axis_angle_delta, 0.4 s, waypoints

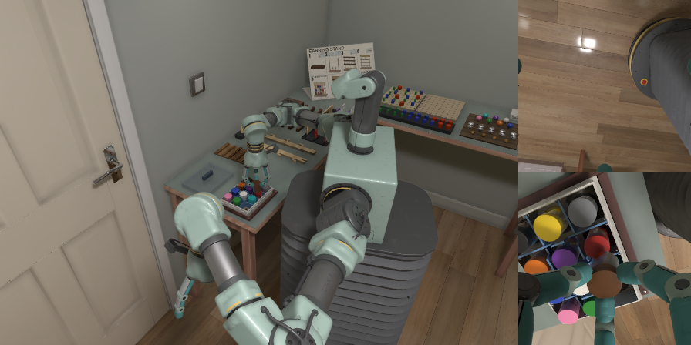R 369 -205 105, -1 0 -100, -31 95 0, 25, tips 0 -20 146, 18 10 146, -17 10 146. L 307 403 265, 0 0 -100, 35 -94 0, 142, tips 0 82 147, 71 -41 147, -71 -41 147. Base. Camera 70 852 966, 21 -77 -60, -97 -25 -2

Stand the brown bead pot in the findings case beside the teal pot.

right position: 2.7 6.6 -0.8; rotation: 0.03 -0.04 1.00 6.8; gripper: 1.0; thumb: 0.0 0.8 -0.3; index: -1.0 -0.6 -0.5; middle: 1.1 -0.6 -0.5
left position: 0.0 0.1 0.0; rotation: -0.99 -0.08 0.11 0.1
base: 0.0 0.0 0.0
